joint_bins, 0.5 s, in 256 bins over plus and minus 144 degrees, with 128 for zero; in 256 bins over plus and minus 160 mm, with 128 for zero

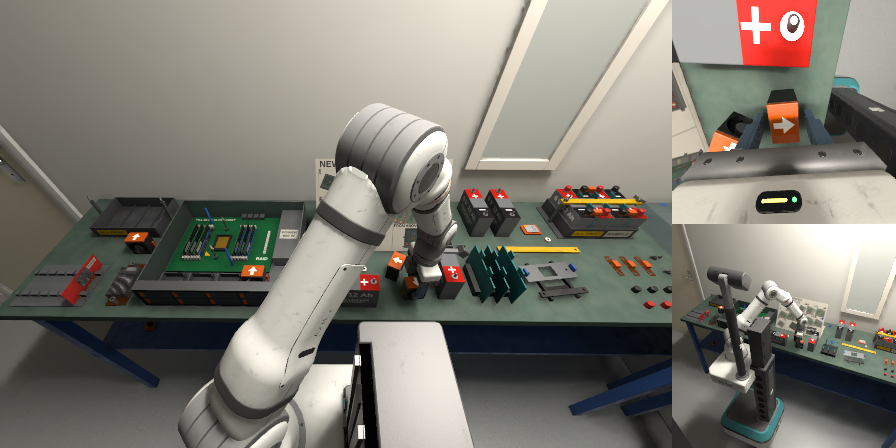R joints 135 38 109 0 34 39, -301 -358 56, 0 1 -100, -11 99 1, 56. Torso joints 555. Base. Head -90 46. Camera -77 69 737, 0 -70 -72, -100 0 0

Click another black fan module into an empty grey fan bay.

128 128 128 128 128 128 61 128 128 128 128 128 128
